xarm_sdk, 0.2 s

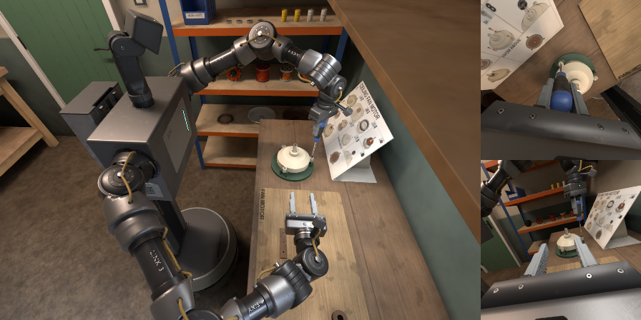R 551 -149 1010, 0 100 -1, 100 0 0, 50. L 645 177 1017, 0 0 -100, -78 -63 0, 29. Base. Camera 421 -573 1628, -10 68 -73, 99 10 -4
right.set_servo_cartesian([551.0, -148.8, 1010.1, -170.0, -89.7, 80.1])
right.set_gripper_position(389)
left.set_servo_cartesian([645.4, 177.0, 1017.4, 180.0, -0.1, -51.0])
left.set_gripper_position(222)
base.move(0.0, 0.0, 0.0)

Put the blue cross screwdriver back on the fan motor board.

right.set_servo_cartesian([550.7, -148.9, 1010.4, -179.8, -89.6, 90.0])
left.set_servo_cartesian([643.9, 169.7, 1035.3, 180.0, -0.4, -50.8])
left.set_gripper_position(0)
